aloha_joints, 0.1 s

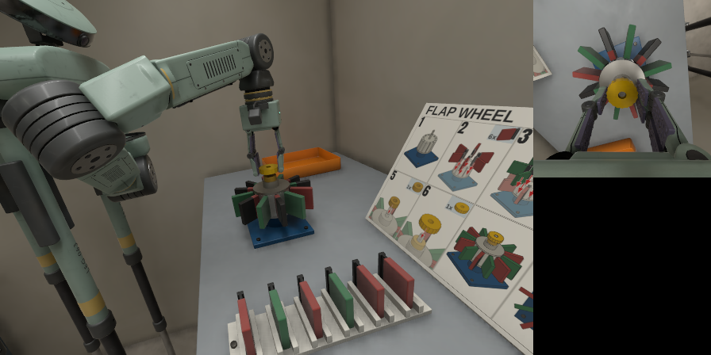R joints 85 113 -64 117 -57 101 152, 572 -112 170, 0 0 -100, -94 35 0, 45. Torso joints 619. Base. Camera 464 -685 349, 16 93 -34, 97 -22 -14
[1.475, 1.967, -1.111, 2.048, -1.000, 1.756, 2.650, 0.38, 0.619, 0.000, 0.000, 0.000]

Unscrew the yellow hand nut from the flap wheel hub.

[1.461, 1.941, -1.099, 2.047, -1.015, 1.780, 2.534, 0.30, 0.619, 0.000, 0.000, 0.000]
